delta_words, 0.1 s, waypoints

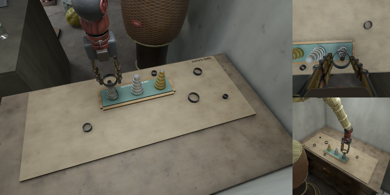R -128 485 418, 1 100 0, -96 1 -28, 54. Camera 635, 2 83 56, 100 -3 0

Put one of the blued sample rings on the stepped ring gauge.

R left 3 down 44 near 1 tipnear 1 tipleft 1 close 9
